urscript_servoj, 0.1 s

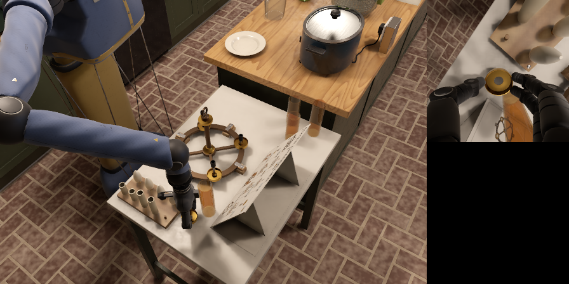R joints 89 57 -118 95 -61 -4 9, 721 -485 56, 1 0 -100, -48 88 -1, 52, tips 0 -37 176, 15 37 178, -15 37 178. Torso joints 843. Base. Camera 1180 -1000 1255, -34 54 -77, 88 46 -7
servoj([1.5584, 0.9945, -2.0658, 1.6593, -1.0615, -0.0646, 0.1529])
rq_move(168)
set_thumb([0.000, -0.037, 0.176])
set_index([0.015, 0.037, 0.178])
set_middle([-0.015, 0.037, 0.178])
set_torso([0.843])
set_base([0.000, 0.000, 0.0000])

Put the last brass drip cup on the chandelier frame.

servoj([1.6264, 1.0194, -2.0598, 1.7476, -1.1276, -0.0606, 0.2149])
rq_move(193)
set_thumb([0.000, -0.030, 0.175])
set_index([0.015, 0.031, 0.177])
set_middle([-0.015, 0.032, 0.177])
set_base([0.000, 0.000, 0.0001])
